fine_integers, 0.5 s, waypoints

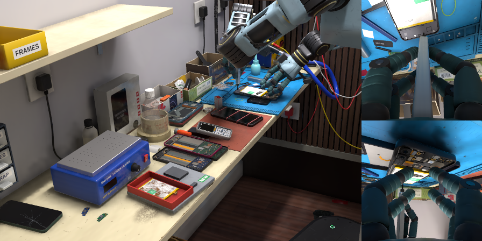R 378 -22 44, 54 46 -70, -66 75 -1, 20, tips 19 -18 131, 19 18 131, -19 18 131, -19 -18 131. L 509 3 82, 19 -3 -98, 4 100 -2, 7, tips 18 13 131, 19 -10 131, -19 -4 129, -19 6 130. Base. Camera -528 1255 645, 66 -62 -42, -70 -71 -5
37845,-2243,4441,-8437,22150,3355,1982,1860,-1807,13126,1857,1795,13132,-1857,1754,13089,-1857,-1813,13099,50930,346,8181,497,29497,-365,698,1842,1346,13080,1857,-972,13084,-1857,-444,12934,-1857,568,13008,0,0,0

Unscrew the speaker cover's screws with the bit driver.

37907,-2343,3299,-8387,22304,3473,2627,2163,-2295,13259,1857,1977,13188,-1857,1769,13095,-1857,-1834,13105,49898,-1246,8648,14162,26236,-1633,0,1798,-190,12395,1657,1439,11776,-1857,1492,11784,-1857,-1491,11835,-9,-6,0
